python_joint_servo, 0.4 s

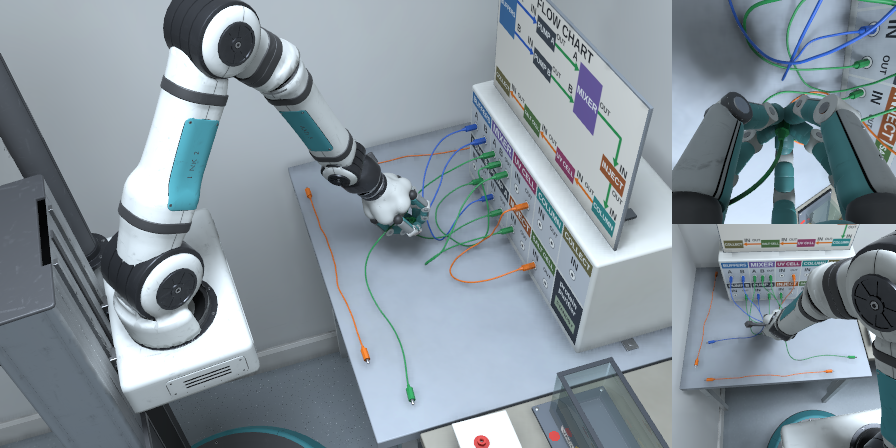R joints -26 27 130 62 -14 24, 544 174 104, 52 2 -85, 40 -89 23, 7, tips 0 -13 144, 12 -4 144, 6 9 143, -6 9 143, -11 -4 144. Torso joints 714. Camera 163 -771 1170, 16 68 -72, 94 -33 -10
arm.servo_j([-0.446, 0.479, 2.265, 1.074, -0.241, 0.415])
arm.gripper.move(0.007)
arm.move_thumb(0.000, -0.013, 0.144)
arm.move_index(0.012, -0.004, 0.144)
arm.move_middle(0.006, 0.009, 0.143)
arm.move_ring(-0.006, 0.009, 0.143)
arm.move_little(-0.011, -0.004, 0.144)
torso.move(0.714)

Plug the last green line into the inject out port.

arm.servo_j([-0.412, 0.551, 2.292, 0.887, -0.520, 0.785])
arm.gripper.move(0.000)
arm.move_thumb(0.000, 0.004, 0.133)
arm.move_index(-0.012, 0.004, 0.126)
arm.move_middle(-0.008, -0.011, 0.126)
arm.move_ring(0.007, -0.010, 0.126)
arm.move_little(0.012, 0.004, 0.126)
